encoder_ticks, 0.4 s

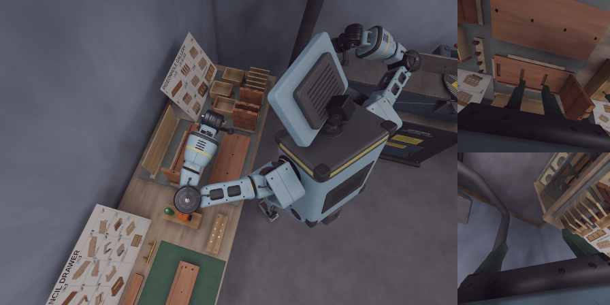R joints 124 74 -75 125 -89 96 -130, 426 -345 314, 42 1 -91, -1 100 1, 110. L joints 133 76 -95 130 94 -102 94, 374 367 243, 15 14 -98, -67 75 1, 34. Torso joints 463. Base. Camera -71 498 1182, 34 -18 -92, -53 -85 -3
3463,2892,1197,3471,1039,3137,575,110,3560,2909,971,3523,3116,891,3122,34,463,0,0,2048

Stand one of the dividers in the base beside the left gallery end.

3468,2892,1201,3471,1042,3140,574,110,3568,2698,954,3504,3159,937,3313,34,461,0,0,2048
